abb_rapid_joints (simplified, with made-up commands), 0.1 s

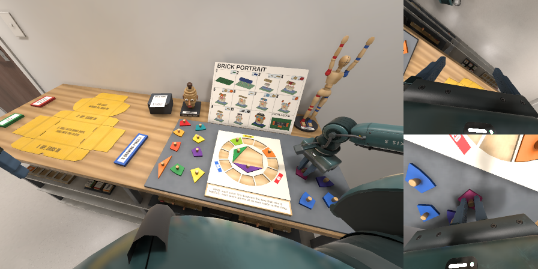R joints 38 93 -66 110 -98 63 -76, 317 -470 36, 0 0 -100, 100 9 0, 17. L joints 114 80 -103 114 -82 98 -146, 375 383 242, 0 0 -100, 0 100 0, 110. Torso joints 405. Base. Camera 108 -20 535, 69 -17 -71, -24 -97 0
T_ROB_R: MoveAbsJ [37.8,92.7,-65.8,109.7,-98.0,63.0,-75.7], v10, fine, tool0;
T_ROB_R: g_MoveTo 17.3;
T_ROB_L: MoveAbsJ [113.8,80.2,-102.8,113.7,-81.9,98.2,-146.4], v10, fine, tool0;
T_ROB_L: g_MoveTo 110.0;
Set_torso [404.7];
Set_base [0.0,0.0,0.0];

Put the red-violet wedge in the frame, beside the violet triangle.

T_ROB_R: g_MoveTo 0.3;
